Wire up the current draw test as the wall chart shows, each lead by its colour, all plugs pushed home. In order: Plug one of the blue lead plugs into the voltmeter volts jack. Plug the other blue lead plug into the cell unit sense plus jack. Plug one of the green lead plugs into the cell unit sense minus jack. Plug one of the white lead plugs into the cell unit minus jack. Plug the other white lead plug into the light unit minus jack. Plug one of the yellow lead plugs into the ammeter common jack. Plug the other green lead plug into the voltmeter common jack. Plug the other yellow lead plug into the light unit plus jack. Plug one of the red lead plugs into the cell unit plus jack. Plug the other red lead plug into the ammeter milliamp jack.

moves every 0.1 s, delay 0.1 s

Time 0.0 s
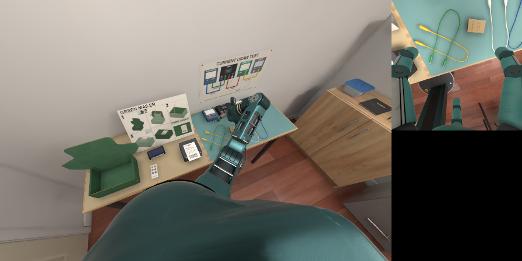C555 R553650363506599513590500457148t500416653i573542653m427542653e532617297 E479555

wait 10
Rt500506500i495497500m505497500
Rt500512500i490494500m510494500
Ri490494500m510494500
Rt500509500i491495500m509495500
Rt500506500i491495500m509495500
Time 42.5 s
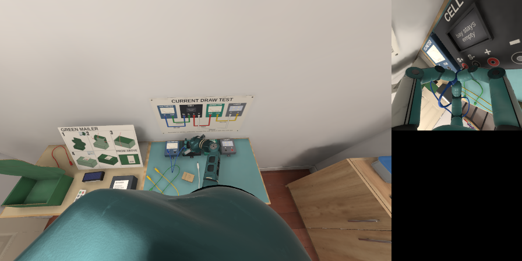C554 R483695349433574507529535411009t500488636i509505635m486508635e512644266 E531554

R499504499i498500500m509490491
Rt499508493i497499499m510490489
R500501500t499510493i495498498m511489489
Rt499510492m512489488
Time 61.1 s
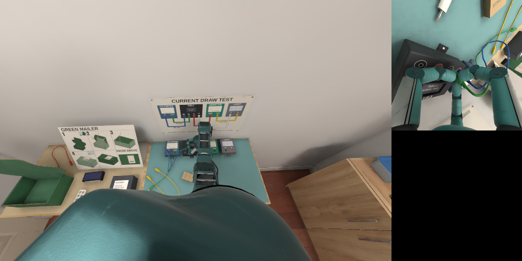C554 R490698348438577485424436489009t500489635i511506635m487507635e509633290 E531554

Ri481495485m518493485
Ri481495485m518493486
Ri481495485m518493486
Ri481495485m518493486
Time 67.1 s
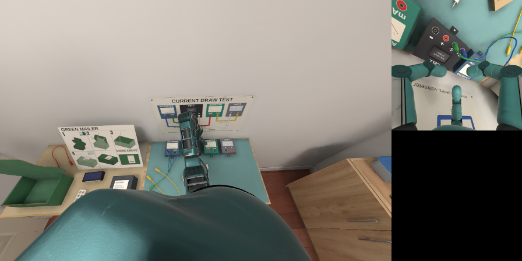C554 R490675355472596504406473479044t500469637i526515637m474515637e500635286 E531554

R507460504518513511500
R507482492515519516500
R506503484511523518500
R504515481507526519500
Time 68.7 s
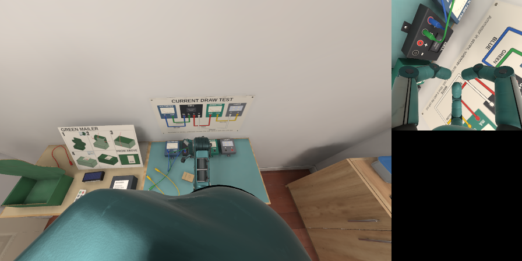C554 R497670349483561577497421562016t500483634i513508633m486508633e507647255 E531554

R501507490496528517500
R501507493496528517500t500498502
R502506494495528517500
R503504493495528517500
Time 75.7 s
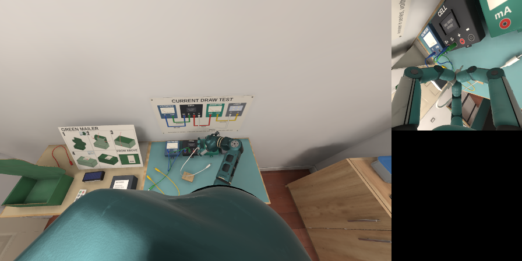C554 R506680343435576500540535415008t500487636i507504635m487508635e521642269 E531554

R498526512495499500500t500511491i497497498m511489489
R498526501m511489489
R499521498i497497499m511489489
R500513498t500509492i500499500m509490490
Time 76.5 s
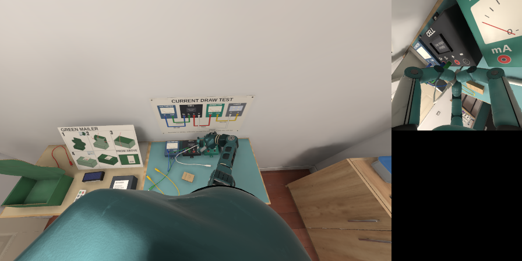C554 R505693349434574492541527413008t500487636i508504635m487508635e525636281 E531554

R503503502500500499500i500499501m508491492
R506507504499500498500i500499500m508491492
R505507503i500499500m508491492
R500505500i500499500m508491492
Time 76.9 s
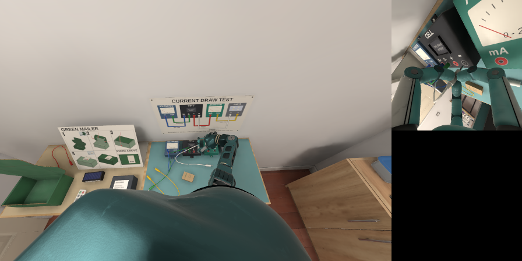C554 R506695350435575491541526413009t500487636i508505636m487508635e526635282 E531554

R496504497i500499500m508491492
R494504495i500499500m508491492
R496504496i500499501m508491492
R498505498t500510492i499498500m509490490
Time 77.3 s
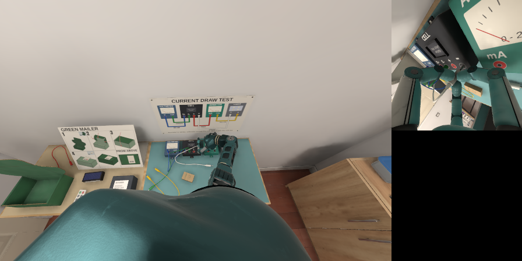C554 R505696349435575491541526413009t500487636i508505635m487508635e525635282 E531554

R499505500500500500500t500511491i497497500m510490489
Ri497497500m511489489
R499504499i497497501m511489489
Ri498497501m511489489
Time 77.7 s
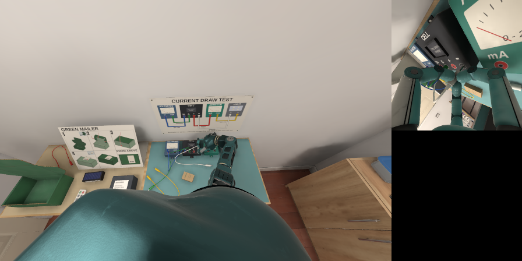C554 R505697350435576492541526413008t500487636i508505634m487508635e525635282 E531554

Ri498497501m511489489
R499501499i498498501m511489488
R500497500i498498501m511489488
R500494500i499498501m511489489
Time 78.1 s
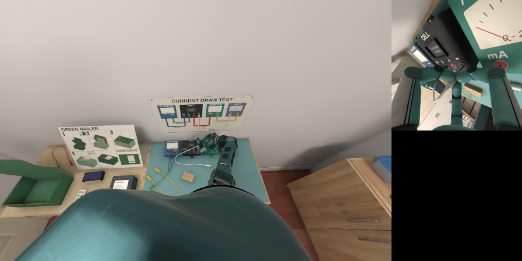C554 R505697349435576492541526413008t500487636i508505634m487507635e525635282 E531554

R500493500t500508494i500499501m508492493
Ri500499501m508492493
Ri500499501m508492493
Rt500509493i500499501m508492492
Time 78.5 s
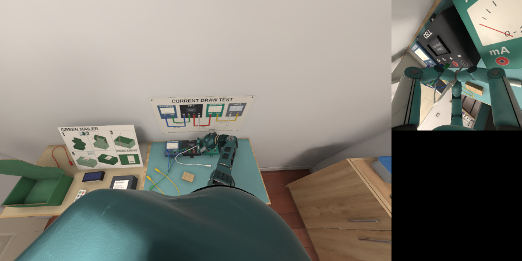C554 R505695349435576492541526413008t500487636i508505635m487507635e525636281 E531554

Ri500499501m508492492
Ri500499501m508492492
R500499501500500496500i500499500m508492492
R500499502500499491500i500499500m508492492
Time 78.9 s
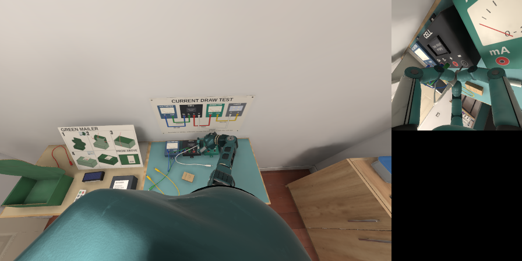C554 R505695349436577491542525413009t500487636i509505636m487507635e524636280 E531554

R500499502500499489500i499499500m508492492
R500499503500499489500i499499500m508492492
R500501502500500492500i499499500m508492492
R499503501i499499500m508492492
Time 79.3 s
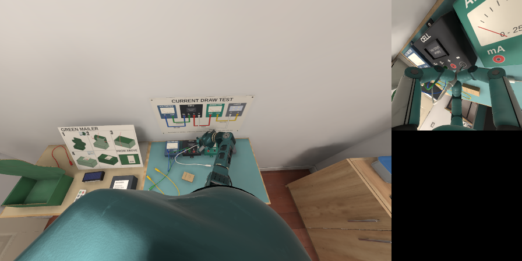C554 R506695350448585491546519413009t500487636i509505635m487508635e522637279 E531554

R499504499i499499500m508492492
R498504497i499498500m508492492
R496504496i499498500m508492492
R495504496i499498500m508492492
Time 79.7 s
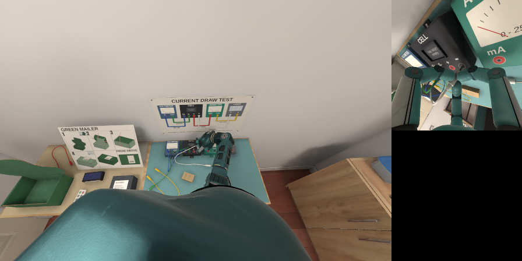C554 R505696349449585491546518413009t500487636i509505635m487508635e521638278 E531554

R496504497i499498500m508492492
R498504498i499498500m508491492
Ri498498500m509491491
R500504499t500510492i497497499m510490490
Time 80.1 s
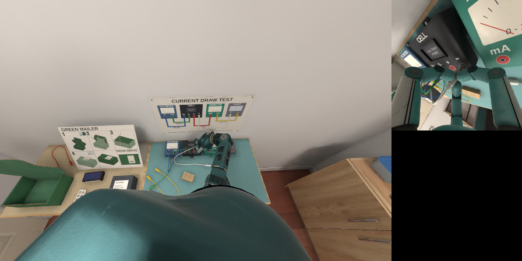C554 R504697349449586491546519413009t500487636i509505635m487508635e520639278 E531554

Rt500511491i496496498m511489489
Ri496496498m511489489
Ri495496498m511489489
R501503499t500513489i492494496m514488486
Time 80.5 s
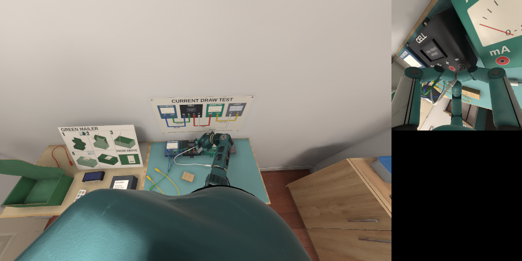C554 R504697349449585491546519413009t500487636i509505635m487508635e520638278 E531554

R504503499i492494496m514487486
R505505499i492494495m515487485
R504506499i492494494m514487485
R503507499i493494494m514487485
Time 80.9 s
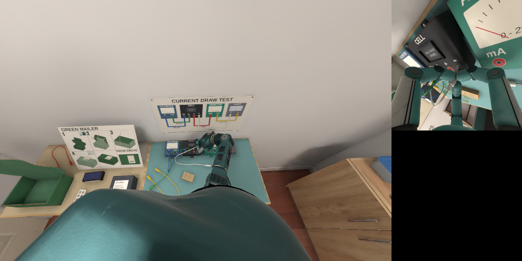C554 R505698349449585491546519413008t500487636i508505635m487507635e521638278 E531554

R501508499i493494495m514487486
Ri494495496m514487486
R501504499i494495497m514487486
Ri494495497m514487486
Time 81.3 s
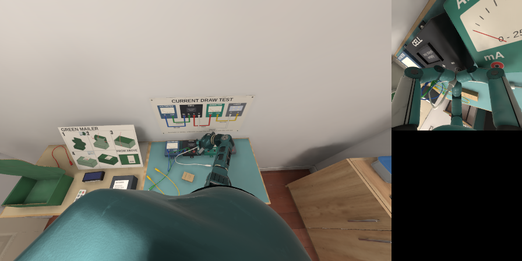C554 R506699350448585491546519413008t500487635i507504635m487507634e521638279 E531554

Ri494495497m514487486
Ri494495497m514487486
Ri494495497m514487486
Rt500512491i495495497m513489488
R500503499t500506496i498498499m506494495
R500501500t500499500i499500500m501500500
R499499500499499494500i501501500m499500500
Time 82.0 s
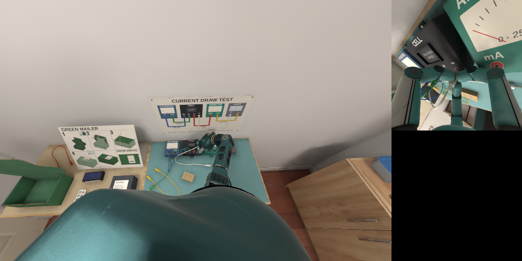C554 R506699350449585491546519413008t500487636i507504635m487507635e521638279 E531554

R498498499499498485500t500498500i502501500m498501500
R496497499499498480500t500498500i503502500m498501500
R496497499499499479500t500497500i503502500m498501500
R496497500499499478500m498501500
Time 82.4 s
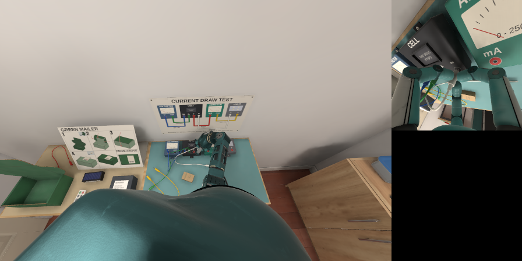C554 R505699349464593489550509414012t500485636i509505635m485508635e517639277 E531554

R497498499498498479500t500501501i501501502m499500502
R498498500499499485500t500505501i498499502m503498502
Rm503498501
R500500500500500498500t500505500i496498500m504498500
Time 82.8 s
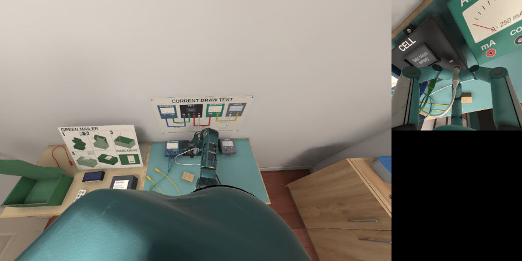C554 R505698349491599487552493415014t500485637i511506636m484509636e511640276 E531554

Rt500499500i501500500m505497500
Rt500499499
Rt500506496i493496495m506497496
Rt500513491i484491487m512493488
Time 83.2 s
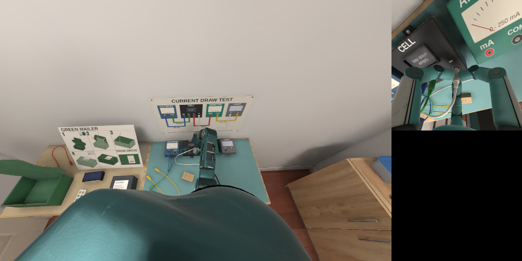C554 R505698349493599487552492415010t500486637i511506637m489507637e511641276 E531554

Rt500515489i481489483m515491485
R500503500t500514490i482489484
R499508499t500516489i480488482m515491486
R499511498t500517487i478487479m517490484
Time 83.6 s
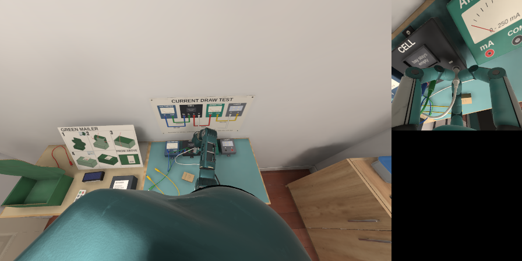C554 R505698349493599487552493415007t500487636i510506636m490506635e511640275 E531554

R499514498t500519486i476486477m519489482
R499516498
R499516498m520488481
R499513498
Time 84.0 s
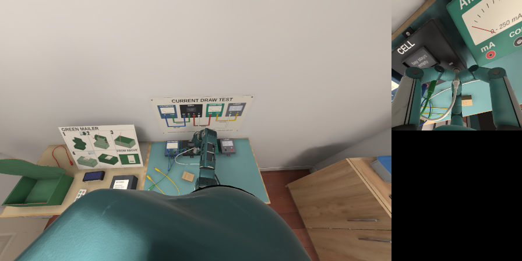C554 R505700350493599488552494415007t500488636i510506636m490506635e511640277 E531554

hold
R499509498
R499505498
R499502498
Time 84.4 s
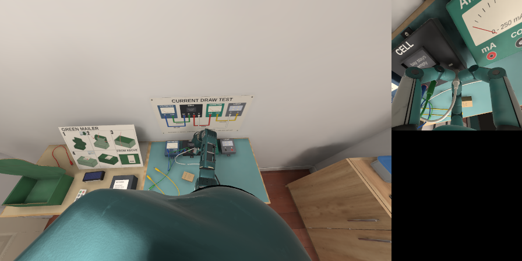C554 R505700350493599489552494415007t500488636i510506636m490506635e511641277 E531554

R499500498
R499499498
hold
hold
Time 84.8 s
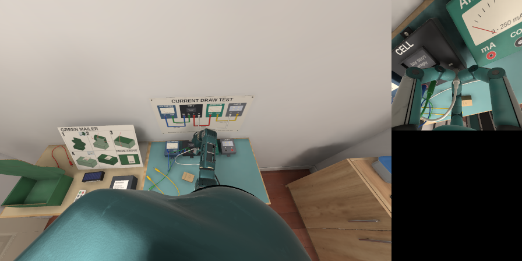C554 R505700349493599488552493415007t500488637i510506637m490506635e511641275 E531554

Rt500513490i483490485m515492487
Rt500503498i495497497m504498498
Rt500499500i501500500m499500500
Rt500498500i501501500
Rt500498500i502501500m498501500
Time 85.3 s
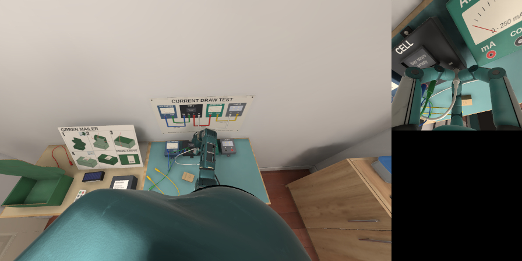C554 R505700349493599487552493415009t500487637i510506637m489506636e511641275 E531554

Rt500498500i502501500
Rt500497500i503502500m497502500
Rt500497500m499501500
Rt500499500i503501500
hold
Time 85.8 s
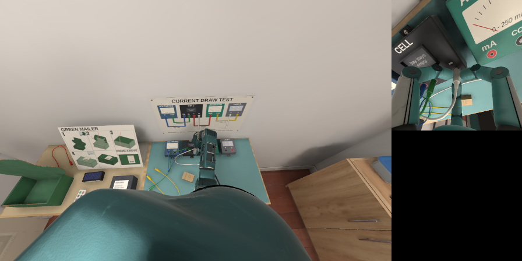C554 R505700348493599487552492415015t500483637i513508637m486508636e511641275 E531554

R500496501t500497500i503502500m497502501
R500483501t500491500i508504500m492505501
R500467501t500486500i512507499m487508500
R500452503500500501500t500487502i512507501m487508502
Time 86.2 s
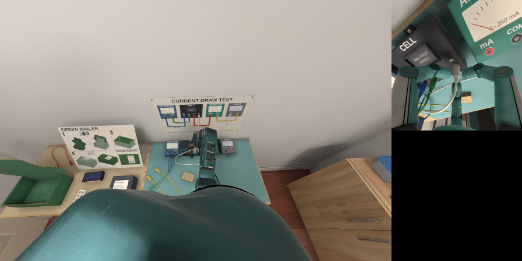C554 R505695349493599487552493415026t500478637i518511637m482510637e511641275 E531554

R500444501501500501500
R502440491503502502500t500496501
R504449474505505502500
R506474453507508501500
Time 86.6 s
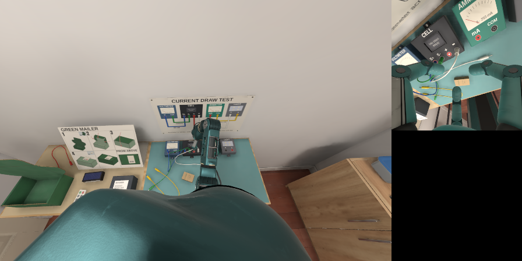C554 R505672347491599491550497414049t500467638i528516638m471517638e511640277 E531554

R506498437510509501500
R505511429511510500500
R507512435508509497500
R514507457502505491500
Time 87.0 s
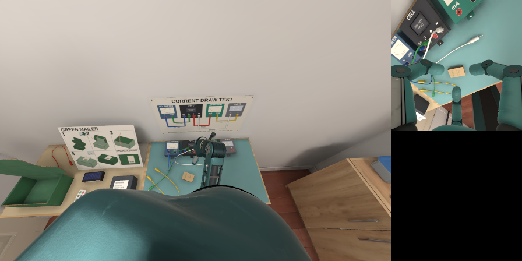C554 R507671322490599507538511408050t500467638i529516638m471517638e509648251 E531554

R521503483497502484500t500505498i497498498m503498498
R526503507495500477500t500510498i492495498m508495498
R528506521494499473500t500512499i490494499m510494499
R527513525494499472500t500499499i499500499m501500499
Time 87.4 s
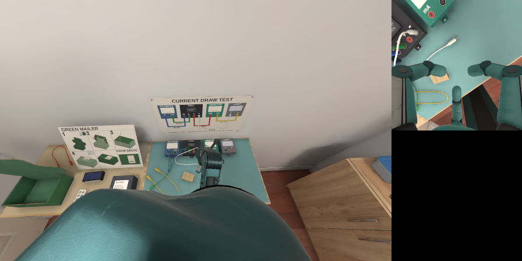C554 R517672317516599505537499407039t500473637i524514637m475514637e507648240 E531554

R520521524494499474500t500507497i490494495m510494495
R504531525494498479500t500502500i497499500m503498500
R491539524495498485500t500507498i492495497m509495496
R489544517497499491500t500510494i487493491m513492491
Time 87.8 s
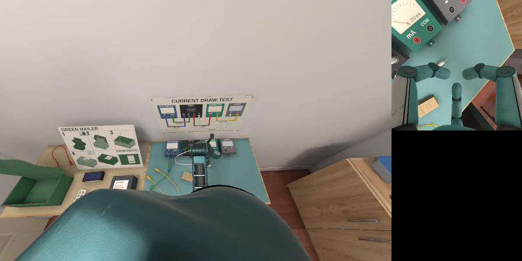C554 R524682327548588496535477409024t500479635i517510635m483510635e506648250 E531554

R493544508499499496500t500500501i501501501m499501501
R497540500i505503504
R499534496
R499527495
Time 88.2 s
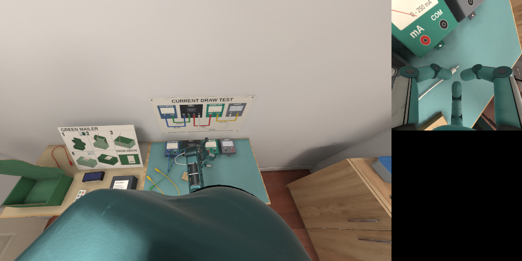C554 R522700330553585495534473410023t500480636i517510636m483510635e505647251 E531554

R499520496
R499511498
hold
R500500500500499500500
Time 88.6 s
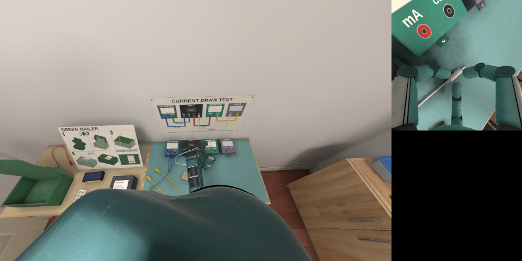C554 R521706329553585495534474410025t500479636i518511637m482510636e506648250 E531554

hold
hold
R502504495500499500500
R505509492500498500500
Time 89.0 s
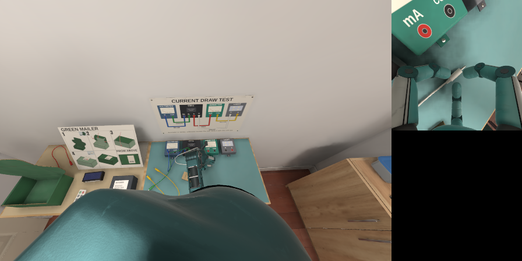C554 R521706329553585496535474410025t500479636i518511637m482510636e506648250 E531554

R504511493
R502511497
R500510500
R500508500
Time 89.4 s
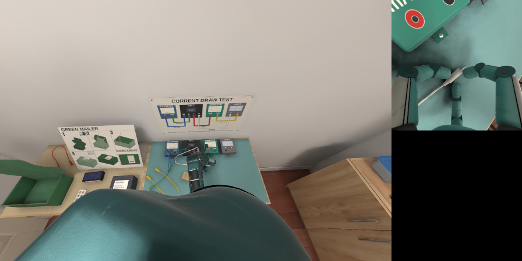C554 R523710327553585497537474411025t500480636i518511637m482510636e506648248 E531554

R500508500t500503500i498499500m501499501
Rt500505500i496497500m503498501
hold
Rt500504501i496497500
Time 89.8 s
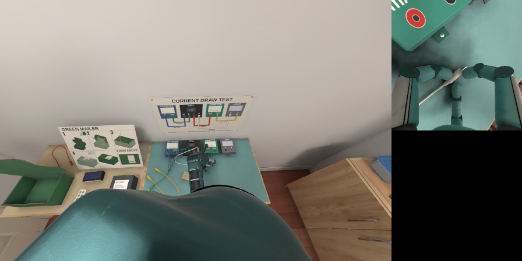C554 R522710327552585497537474411018t500484636i515509637m484509635e506648249 E531554

Rt500503501i495497500m503498501
Rt500503501
Rt500504500i499500500m503498501
Rt500499500m503498501
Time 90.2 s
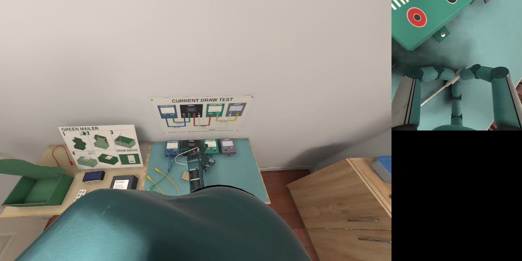C554 R522710327552585497537474411013t500487637i513507637m486508636e506648249 E531554

Rt500500499m499500501
Rt500503497i495497497m503498498
hold
R502504500
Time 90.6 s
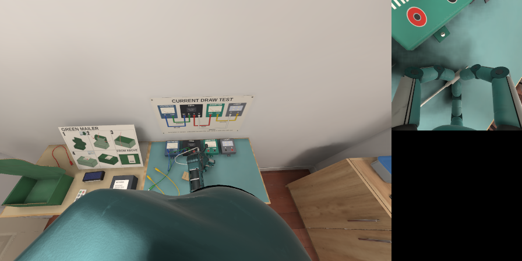C554 R522711327552585496537473411011t500487636i511507635m486508635e506648249 E531554

R502502500t500504498i496498498m504498498
R502499500i497498498m505497497
R502497500t500505497i497498499
R501493500t500505497m507496496
